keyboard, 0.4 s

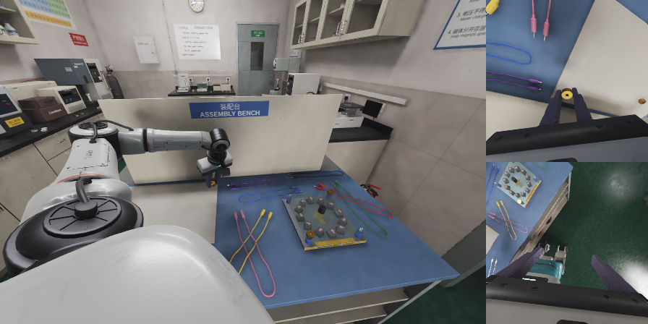R 311 50 -65, 0 100 0, 59 0 -81, 128. L -136 458 561, -22 93 30, -80 0 -60, 27. Base. Head 54 32. Camera 575, 0 53 85, 100 0 0

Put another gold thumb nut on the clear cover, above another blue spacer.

L> d110 s9 e3 x27
